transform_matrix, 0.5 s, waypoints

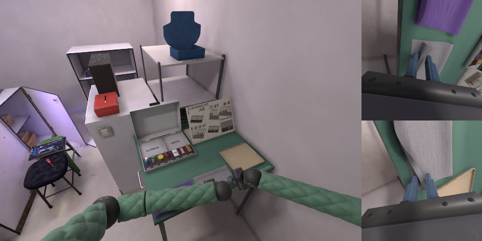R 572 -416 22, 49 10 -87, 85 18 50, 18. L 537 -240 21, 49 11 -87, 84 19 50, 17. Base. Head -10 37. Camera 146 -23 853, 78 -14 -61, -17 -98 0
right matrix: -0.209 0.848 0.487 0.572 0.978 0.182 0.104 -0.416 0.000 0.498 -0.867 0.022; gripper: 0.018
left matrix: -0.214 0.845 0.490 0.537 0.977 0.186 0.106 -0.240 -0.001 0.502 -0.865 0.021; gripper: 0.017
base: 0.000 0.000 0.000
head: -0.174 0.645

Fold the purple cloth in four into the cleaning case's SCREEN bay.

right matrix: -0.217 0.876 0.431 0.558 0.976 0.195 0.096 -0.417 0.000 0.441 -0.897 0.068; gripper: 0.040
left matrix: -0.214 0.875 0.435 0.521 0.977 0.192 0.094 -0.242 -0.001 0.445 -0.896 0.063; gripper: 0.058
